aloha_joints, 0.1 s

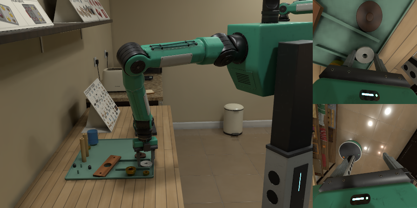R joints 16 115 -4 125 118 -87 30, 374 -445 1349, 0 0 -100, 0 -100 0, 110. L joints 40 93 -103 113 57 -34 26, 234 545 874, 0 0 -100, -20 -98 0, 56. Torso joints 839. Camera -974 1066 1555, 86 -42 -29, -44 -90 -3
[0.704, 1.621, -1.791, 1.964, 0.991, -0.590, 0.448, 0.51, 0.283, 2.016, -0.066, 2.177, 2.057, -1.517, 0.515, 1.00, 0.839]

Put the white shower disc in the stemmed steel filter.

[0.704, 1.622, -1.790, 1.964, 0.991, -0.592, 0.448, 0.47, 0.282, 2.016, -0.065, 2.177, 2.057, -1.517, 0.515, 1.00, 0.839]
